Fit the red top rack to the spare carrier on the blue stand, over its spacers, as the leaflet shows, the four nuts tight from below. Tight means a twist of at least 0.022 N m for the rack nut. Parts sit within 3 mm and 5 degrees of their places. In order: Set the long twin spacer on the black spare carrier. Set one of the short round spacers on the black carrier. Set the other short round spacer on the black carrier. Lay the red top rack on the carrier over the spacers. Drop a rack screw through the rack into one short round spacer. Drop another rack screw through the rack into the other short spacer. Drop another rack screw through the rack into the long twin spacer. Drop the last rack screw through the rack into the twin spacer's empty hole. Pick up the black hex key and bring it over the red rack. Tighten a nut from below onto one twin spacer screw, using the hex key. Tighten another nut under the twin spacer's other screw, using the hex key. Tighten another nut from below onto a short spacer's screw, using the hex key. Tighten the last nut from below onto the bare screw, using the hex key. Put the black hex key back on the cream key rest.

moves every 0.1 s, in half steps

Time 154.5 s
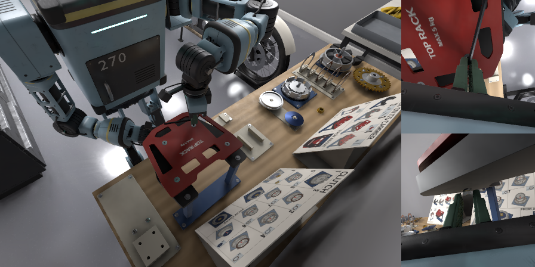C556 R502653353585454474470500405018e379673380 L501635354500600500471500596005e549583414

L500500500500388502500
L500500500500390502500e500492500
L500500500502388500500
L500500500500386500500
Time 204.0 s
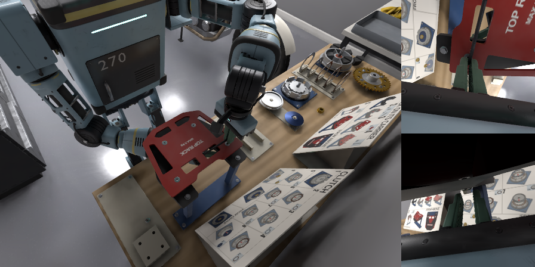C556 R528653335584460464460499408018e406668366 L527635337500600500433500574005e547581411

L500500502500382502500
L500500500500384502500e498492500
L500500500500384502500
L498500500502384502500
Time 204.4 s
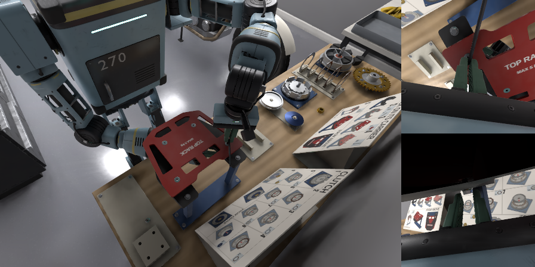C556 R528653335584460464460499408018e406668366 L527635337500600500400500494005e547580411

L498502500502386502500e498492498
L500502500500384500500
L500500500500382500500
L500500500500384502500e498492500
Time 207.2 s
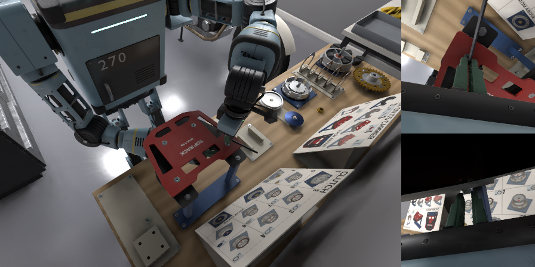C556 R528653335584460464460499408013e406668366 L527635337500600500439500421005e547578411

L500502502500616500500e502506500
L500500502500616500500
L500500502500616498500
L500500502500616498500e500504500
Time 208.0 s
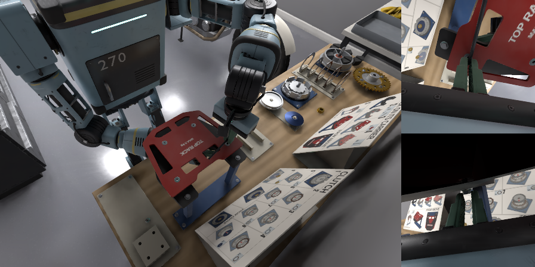C556 R528653335584460464460499408013e406668366 L527635337500600500434500575005e547581411

L500500502500612498500
L500500500500612498500e500502498
L500500500502612500500
L500500500500610498500
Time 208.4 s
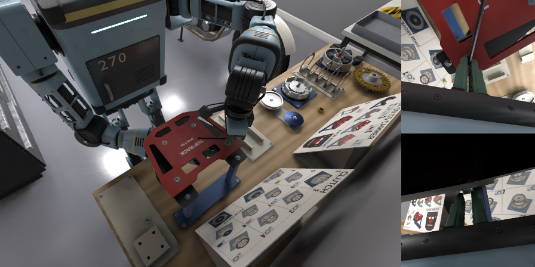C556 R528653335584460464460499408013e406668366 L527635337500600500513500599005e547582411

L500500500500610498500e500502500
R500500502 L500500500500610500500
L500500500500614500500
L500500500500616500500e500502500
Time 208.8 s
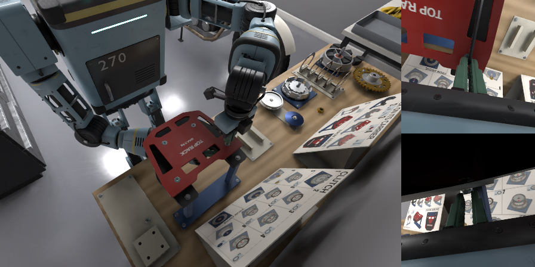C556 R528653335584460464460499408013e406668366 L527635337500600500583500555005e547583411

R500498502498488500500 L500500500500616500500
R501498504498472498500 L500500500500618500500
R501498506500462498500 L500500500500588500500e500500500
R501498506500460500500 L500500500500538500500
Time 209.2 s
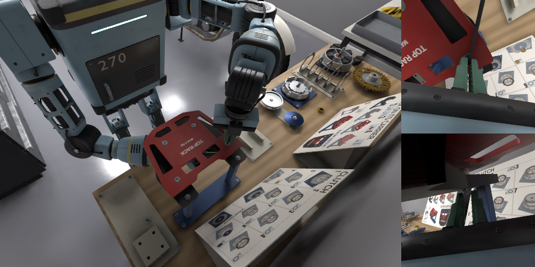C556 R528653335590459483480499402012e403665353 L527635337500600501599500487005e547584411

R503498506498460500500
R503498506498460500500 L500500500498500500500
R503498506500460500500
R503498506500460500500
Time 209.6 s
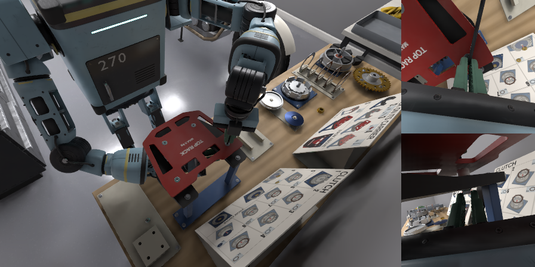C556 R528652335591459510510499400011e404654333 L527635337500600500599500486005e547583411

R503498506500462500500
R503498506500464500500
R503498506498466500500
R503498506498470500500
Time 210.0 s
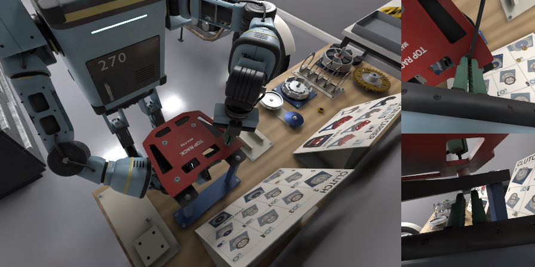C556 R527652335585459533535498406012e410643325 L527635337500600500599500486005e547583411

R503498506500474500500
R503498506500480500500
R503498506500486500500
hold
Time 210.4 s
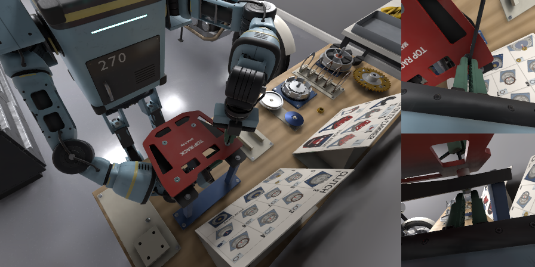C556 R527652335581460543547499412012e416639324 L527635337500600500599500486005e547583411

hold
R503498504500500500514 L500498500500498500500
R501500504 L500496500500494500500
R488514500 L500492500
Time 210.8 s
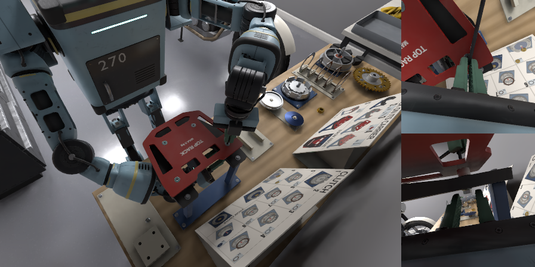C556 R527653335581460543547499412026e416639324 L527634337500600500599500489005e547583411

R469528492502500502500 L500488500500496500500
R443526480501506506500 L500492500500492500500
R419512473499512506500e401500460 L500494500500484500500
R409504469497516507500 L500496500500452500500
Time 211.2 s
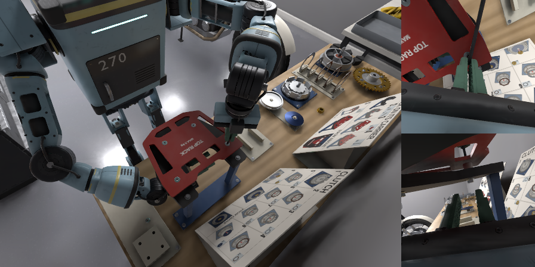C556 R513657331585463538541500409026e403640319 L527632337500600500600500501005e547582411

R407502471495516509500 L500496500500420500500
R409502469489516510500 L500498502500406500500e500492500
R408502467481516509500 L500498502500402500500
R406502465463518511500 L500498502500400502500
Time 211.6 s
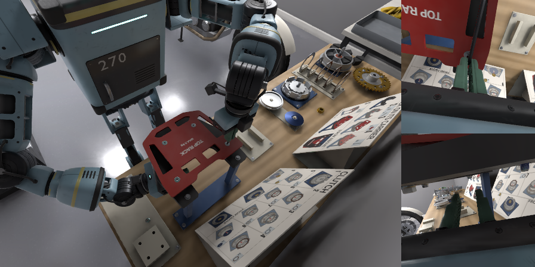C556 R492658324592474530529492405026e377637313 L527632337500600500575500566005e547581411

R405500461443518514500 L500498500500400502500e498494500
R413504460429518514500 L500492500500396502500
R426510460419518512500 L496486499500392500500
R442522462410514507500 L484490488502392502500e488488486
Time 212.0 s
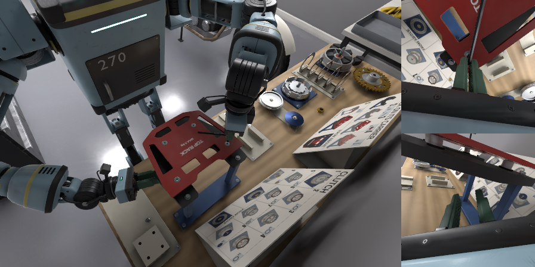C556 R474659315597500523519443420026e354626312 L527630337500600500504500600005e547580411

R460526461401510502500 L470492476500394502500e478484473
R472534462395508499500 L463496471500394500500e473490467
R480536460393506497500 L461496469500394500500e471492468
R482540460389500502500 L461498469500392502500e469492468
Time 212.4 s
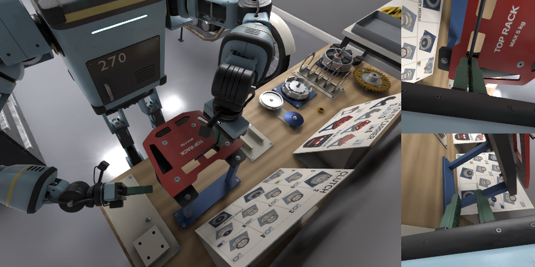C556 R468667306598515513517402486026e347626315 L519629330500600500430500571005e541578404

R484540462388496506500 L463496471500392502500e467492470
R487540464388490508500 L463496471500394500500e465492471
R485542466388486510500 L462498471500394500500e465494471
R485542464391482514500 L461498469498392502500e465494471
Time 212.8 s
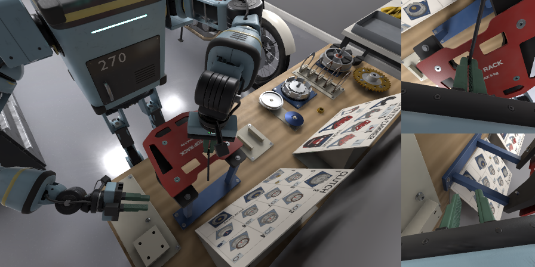C556 R464676298596529502521428566026e345628317 L510629324500600500400500497005e533576397

R484540462391478518500 L463496469498392502500e464492473
R484538462392474520500 L463496471500394500500
R483538466402474520500 L462498471500394500500
R489524481441484514500 L462496471498394500500
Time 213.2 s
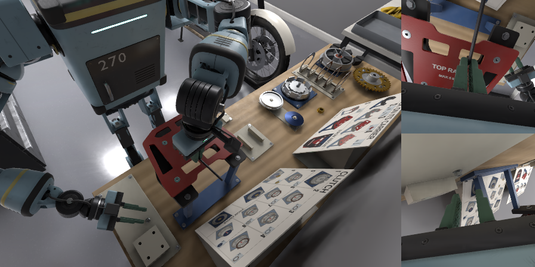C556 R461684291591541492510497599026e346627316 L502628317500600500434500425005e525575391

R497508492480494505500 L461496469498392502500e454492474
L463496471500394502500e448492475
L463496471500394500500e448498475
L462498471500392500500e446500475
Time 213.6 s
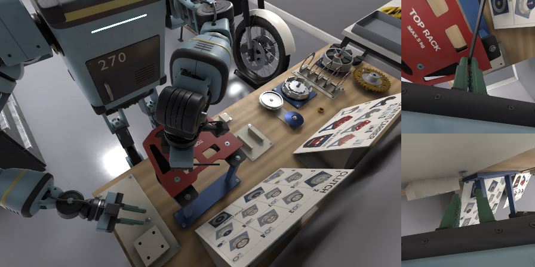C556 R461684290590542492509500600026e346627316 L494627310500600500510500400005e513574385

R500500500500500502500 L464498473498400500500
L479496481498438500500
hold
R500502502 L500500500
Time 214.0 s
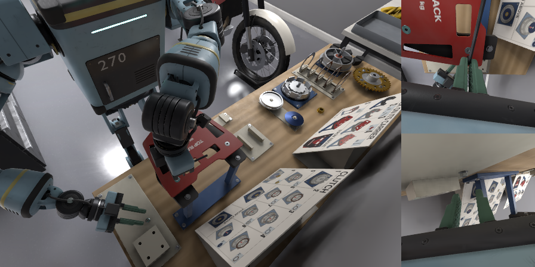C556 R461684290590543492509500600026e346626316 L490627307500600500546500411005e506575382

L500498502500500500500
hold
R500504500 L500504500
R508518499 L502520498500498500500
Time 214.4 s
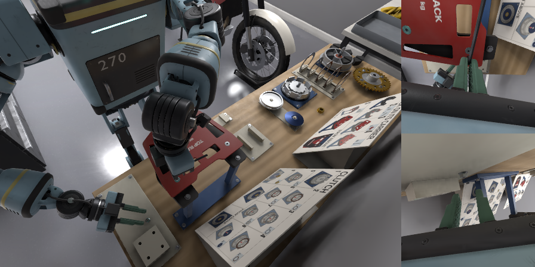C556 R461685290590543492509500600026e346626316 L490627307500600500546500411005e506575382

R516532498 L504536497500496500500
R512534498500498498500 L502532498
R506526497 L502518500500498500500
R500514500500500500500 L500512500
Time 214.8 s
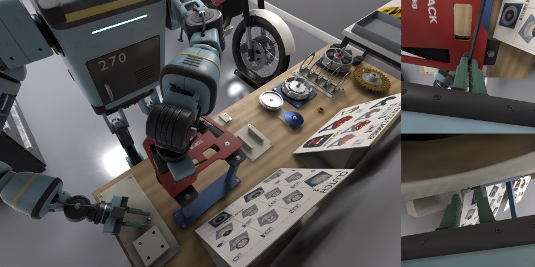C556 R463691289591542493508500600026e350633318 L490633307500600500548500412005e507578382

L498510500
hold
L500502500
R500500500500500500474
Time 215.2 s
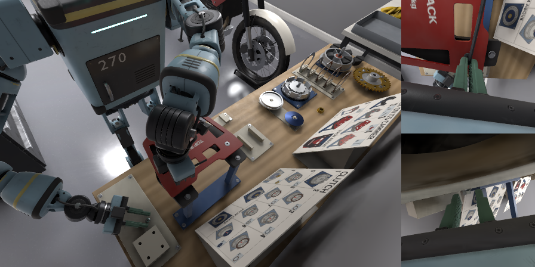C556 R463692290590542493508500600026e350633318 L490634307500600500548500412005e507579382

hold
hold
hold
R500496500
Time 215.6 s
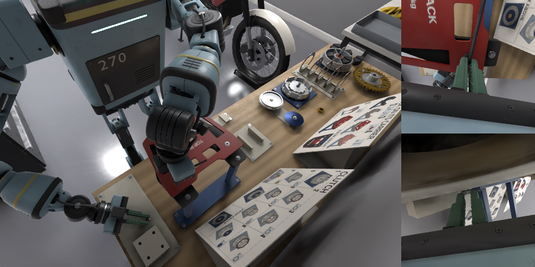C556 R463691290590542493508500600011e350633318 L490634307500600500548500412005e507579382

R500472500
R500450500
R500462498
hold
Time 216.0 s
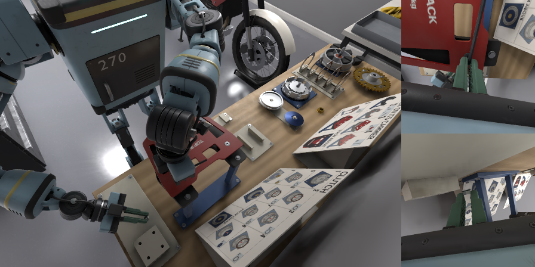C556 R463684290590542493508500600011e348627315 L490634307500600500548500412005e507578382

hold
R500500500
R500496502506504499500
R504484514537522491500 L500500500
